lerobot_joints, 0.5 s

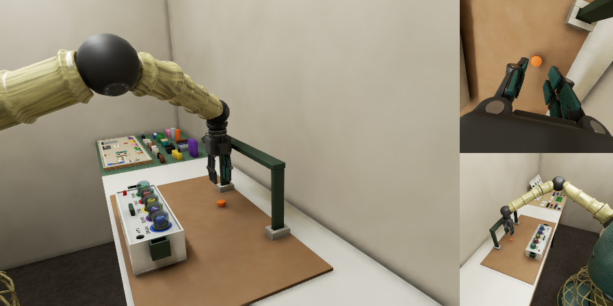R joints 111 25 52 79 -64 -68 -44, 885 -143 131, 0 0 -100, 100 -7 0, 41. Torso joints 654. Base. Camera 435 -1068 538, 45 84 -30, 87 -48 -5
{"j1.pos": 110.9, "j2.pos": 25.1, "j3.pos": 51.8, "j4.pos": 78.7, "j5.pos": -63.8, "j6.pos": -67.7, "j7.pos": -44.1, "grip.pos": 36, "t1.pos": 653.6, "forward.pos": 0.0, "left.pos": 0.0, "turn_left.pos": 0.0}

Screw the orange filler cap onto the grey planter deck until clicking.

{"j1.pos": 107.5, "j2.pos": 24.5, "j3.pos": 50.8, "j4.pos": 78.1, "j5.pos": -65.6, "j6.pos": -64.3, "j7.pos": -43.5, "grip.pos": 36, "t1.pos": 653.9, "forward.pos": 0.0, "left.pos": 0.0, "turn_left.pos": 0.0}
